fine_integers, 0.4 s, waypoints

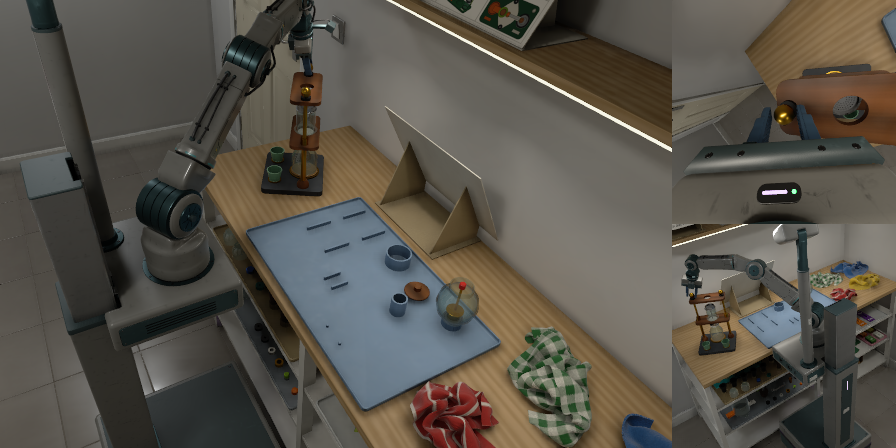R 636 439 355, 29 18 -94, -48 -83 -30, 36. Base. Camera -140 -964 1024, 43 65 -63, 86 -51 7
63638,43934,35497,-27596,7781,-3457,3565,0,0,0

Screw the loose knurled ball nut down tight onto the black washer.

63691,44017,35481,-29392,-4886,-4816,3565,3,2,2
